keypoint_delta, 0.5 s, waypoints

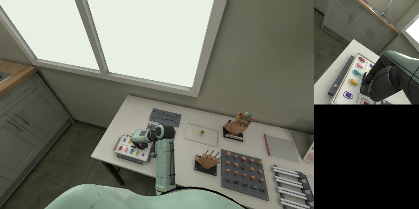R -99 784 362, -6 100 1, -92 -6 38, 0, tips 19 46 149, 23 61 150, 8 53 79, -13 50 70. Base. Head 41 49. Camera 847, 0 75 66, 100 0 0

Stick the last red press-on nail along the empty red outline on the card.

R612509597537483587515480593t500489500i498516500m499500510r500498509 B500500500 E499500
